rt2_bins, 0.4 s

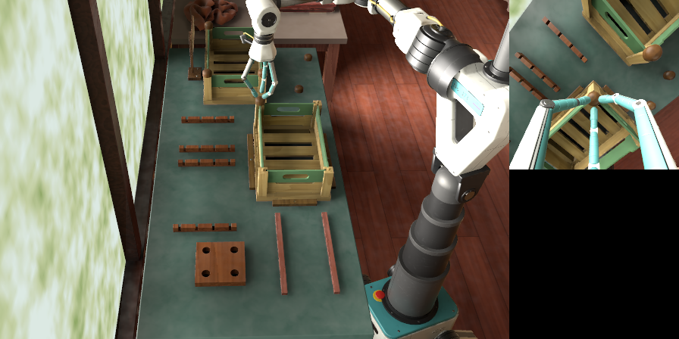R 351 -575 159, 1 0 -100, -100 7 -1, 18, tips 0 -15 200, 15 9 199, -12 7 200. Base. Camera 949 829 1328, -27 -65 -71, -93 36 2

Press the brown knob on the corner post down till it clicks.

0 128 128 126 128 128 128 252 128 133 128 124 125 128 133 125 128 128 128 128
